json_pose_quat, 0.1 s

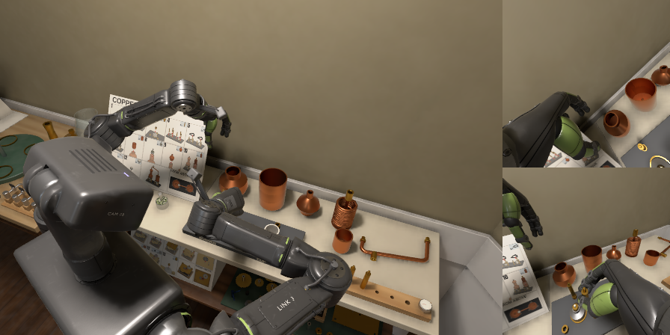R 407 117 176, 21 67 -71, 95 -30 0, 6, tips 15 35 124, 23 53 125, 6 58 125, -10 43 56, -22 42 51. L 517 242 267, 0 0 -100, -98 -19 0, 58, tips 15 -10 124, 23 -83 126, 6 -83 125, -10 -40 66, -21 -39 60. Base. Camera -34 -410 909, 55 51 -67, 68 -73 1
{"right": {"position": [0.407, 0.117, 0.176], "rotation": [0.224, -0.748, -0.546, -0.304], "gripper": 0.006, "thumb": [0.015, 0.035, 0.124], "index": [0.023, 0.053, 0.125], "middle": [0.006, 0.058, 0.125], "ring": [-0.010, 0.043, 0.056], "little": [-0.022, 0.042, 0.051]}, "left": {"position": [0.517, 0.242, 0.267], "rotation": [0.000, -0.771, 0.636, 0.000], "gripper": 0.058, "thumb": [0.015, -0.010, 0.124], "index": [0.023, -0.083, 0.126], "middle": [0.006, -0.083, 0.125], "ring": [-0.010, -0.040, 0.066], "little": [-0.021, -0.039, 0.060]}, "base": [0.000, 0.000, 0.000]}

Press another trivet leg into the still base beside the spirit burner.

{"right": {"position": [0.391, 0.166, 0.165], "rotation": [0.224, -0.747, -0.548, -0.301], "gripper": 0.000, "thumb": [0.016, 0.047, 0.120], "index": [0.022, 0.048, 0.123], "middle": [0.006, 0.052, 0.122], "ring": [-0.011, 0.042, 0.056], "little": [-0.021, 0.042, 0.051]}, "left": {"position": [0.517, 0.242, 0.266], "thumb": [0.015, -0.011, 0.124], "middle": [0.006, -0.084, 0.125], "ring": [-0.010, -0.040, 0.065]}}
